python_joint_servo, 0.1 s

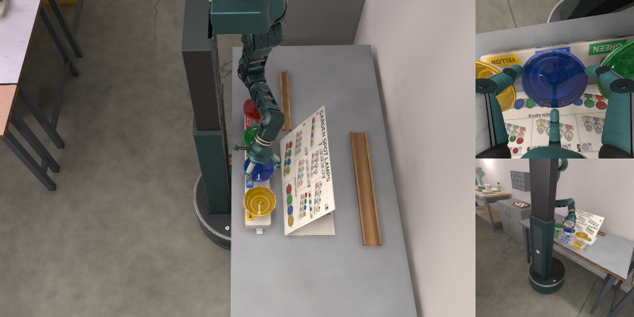R joints 74 -27 132 -32 -79 -128, 75 -192 145, 0 0 -100, 60 80 -1, 111, tips 0 -66 152, 56 32 152, -54 31 152. Torso joints 828. Base. Camera 37 -1014 1741, -3 47 -88, 100 1 -3
arm.servo_j([1.293, -0.468, 2.297, -0.553, -1.387, -2.242])
arm.gripper.move(0.111)
arm.move_thumb(0.000, -0.066, 0.152)
arm.move_index(0.056, 0.032, 0.152)
arm.move_middle(-0.054, 0.031, 0.152)
torso.move(0.828)
base.move(0.000, 0.000, 0.000)

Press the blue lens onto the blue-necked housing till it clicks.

arm.servo_j([1.293, -0.464, 2.327, -0.550, -1.414, -2.260])
arm.gripper.move(0.120)
arm.move_thumb(0.000, -0.069, 0.152)
arm.move_index(0.059, 0.034, 0.152)
arm.move_middle(-0.059, 0.034, 0.152)
